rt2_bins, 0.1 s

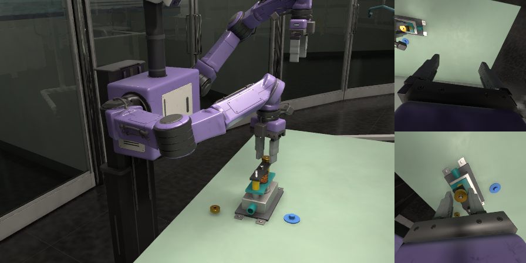R 470 -54 133, 0 0 -100, 96 -28 0, 37. L 475 242 393, 0 0 -100, 0 100 0, 94. Base. Camera 793 -1079 609, -45 82 -35, 88 47 -3

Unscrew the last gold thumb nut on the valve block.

0 128 128 128 128 128 85 141 128 128 128 128 128 128 0 128 128 128
